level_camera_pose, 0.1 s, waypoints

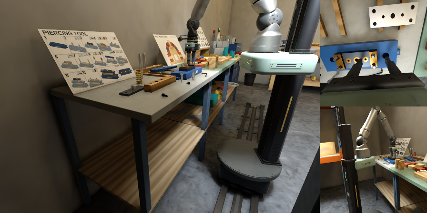R 200 126 1066, 0 100 0, 53 0 85, 68. Base. Camera 1020, -1 38 93, 100 3 0
R550532517500600500553500585068 B500500500

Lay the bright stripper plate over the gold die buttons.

R548525521500600500533500594069 B500499500
